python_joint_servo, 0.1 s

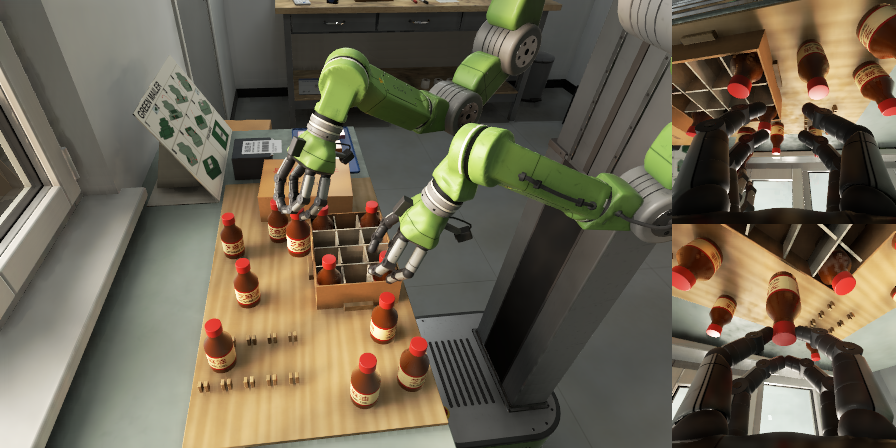R joints -27 -4 42 82 145 111 51, 545 42 983, 41 23 -88, -49 87 0, 19, tips 18 -17 146, 18 18 146, -18 6 142, -18 -4 142. L joints -5 -46 41 119 151 103 53, 390 159 943, 46 -9 -88, 18 98 -1, 39, tips 18 27 147, 18 -28 147, -18 -26 146, -18 26 146. Torso joints 778. Base. Camera 538 655 1454, -10 -76 -64, -99 12 1
right.servo_j([-0.466, -0.076, 0.736, 1.429, 2.532, 1.942, 0.897])
right.gripper.move(0.019)
right.move_thumb(0.018, -0.017, 0.146)
right.move_index(0.018, 0.018, 0.146)
right.move_middle(-0.018, 0.006, 0.142)
right.move_ring(-0.018, -0.004, 0.142)
left.servo_j([-0.085, -0.811, 0.715, 2.075, 2.631, 1.799, 0.927])
left.gripper.move(0.039)
left.move_thumb(0.018, 0.027, 0.147)
left.move_index(0.018, -0.028, 0.147)
left.move_middle(-0.018, -0.026, 0.146)
left.move_ring(-0.018, 0.026, 0.146)
torso.move(0.778)
base.move(0.000, 0.000, 0.000)

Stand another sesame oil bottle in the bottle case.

right.servo_j([-0.471, -0.253, 0.813, 1.586, 2.499, 2.036, 0.820])
right.gripper.move(0.005)
right.move_thumb(0.018, 0.011, 0.132)
right.move_index(0.018, -0.021, 0.124)
right.move_middle(-0.018, -0.018, 0.127)
right.move_ring(-0.018, 0.020, 0.126)
left.servo_j([-0.010, -0.784, 0.693, 2.052, 2.589, 1.775, 1.025])
left.move_thumb(0.018, 0.028, 0.147)
left.move_index(0.018, -0.027, 0.147)
left.move_middle(-0.018, -0.026, 0.147)
